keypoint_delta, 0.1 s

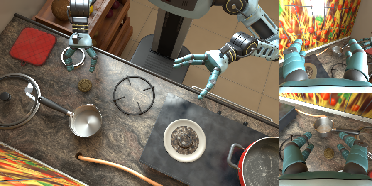R -197 842 391, -2 56 -83, -100 0 2, 67, tips 19 -42 131, 19 41 131, -19 41 131, -19 -41 131. L 189 682 285, -83 7 -55, -55 2 84, 112, tips 19 66 131, 19 -66 131, -19 -66 131, -19 66 131. Camera 1041, 4 94 33, 100 -4 0

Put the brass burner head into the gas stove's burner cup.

R492550488489533520482534537t500499500i500501500m500501500r500499500 L500500500500500500500500500
